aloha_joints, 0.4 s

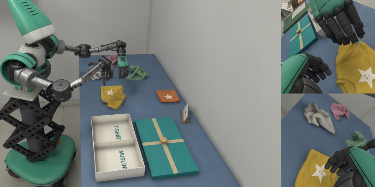R joints 89 26 -72 87 100 -72 -35, 504 39 155, 0 0 -100, -4 100 0, 49, tips 15 15 125, 21 79 126, 4 79 125, -12 79 121, -27 81 109. L joints 73 33 -40 74 85 -90 -47, 596 159 150, -1 0 -100, -23 97 0, 49, tips 15 -15 124, 21 -79 125, 4 -79 125, -13 -79 121, -28 -81 109. Torso joints 208. Base. Camera 738 -1452 990, 1 85 -52, 100 3 7
[1.273, 0.576, -0.697, 1.289, 1.488, -1.566, -0.821, 0.51, 0.015, -0.015, 0.124, 0.021, -0.079, 0.125, 0.004, -0.079, 0.125, -0.013, -0.079, 0.121, -0.028, -0.081, 0.109, 1.558, 0.451, -1.253, 1.521, 1.747, -1.256, -0.607, 0.51, 0.015, 0.015, 0.125, 0.021, 0.079, 0.126, 0.004, 0.079, 0.125, -0.012, 0.079, 0.121, -0.027, 0.081, 0.109, 0.208, 0.000, 0.000, 0.000]

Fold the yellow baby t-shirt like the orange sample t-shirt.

[1.250, 0.491, -0.740, 1.253, 1.430, -1.492, -0.807, 0.44, 0.015, -0.022, 0.124, 0.021, -0.075, 0.125, 0.004, -0.077, 0.125, -0.013, -0.077, 0.121, -0.028, -0.079, 0.109, 1.503, 0.429, -1.264, 1.477, 1.746, -1.254, -0.726, 0.45, 0.015, 0.018, 0.125, 0.021, 0.076, 0.126, 0.004, 0.078, 0.125, -0.012, 0.077, 0.121, -0.027, 0.079, 0.109, 0.208, 0.000, 0.000, 0.000]
